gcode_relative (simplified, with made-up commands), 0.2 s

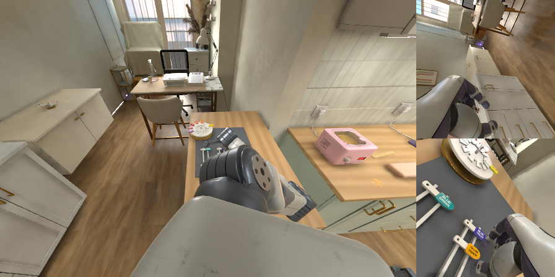R 134 -643 45, -23 -8 -97, 35 -94 0, 12, tips 15 28 125, 15 66 125, 6 44 74, -9 40 66, -22 39 59. L 480 339 324, 55 15 -82, -35 93 -6, 12, tips 15 -28 125, 16 -66 126, 7 -43 74, -10 -40 66, -22 -39 59. Base. Head -73 42. Camera 75 -80 640, 22 -71 -67, -96 -29 0

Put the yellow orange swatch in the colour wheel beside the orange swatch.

T1 G91 G1 X-0.2 Y-0.3 Z-8.7 A-0.2 B0.5 C0.5 S12.6
T2 G91 G1 X0.0 Y0.0 Z0.0 A0.0 B0.0 C0.0 S11.6
